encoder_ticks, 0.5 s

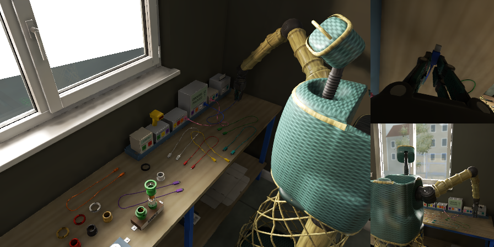R joints 124 38 -1 86 -33 -37 78, 737 -591 81, -1 0 -100, -100 -10 1, 15. Torso joints 787. Camera -109 1064 1162, 52 -62 -59, -77 -64 1
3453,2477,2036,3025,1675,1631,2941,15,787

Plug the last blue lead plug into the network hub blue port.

3496,2524,2107,3044,1542,1561,2596,0,787
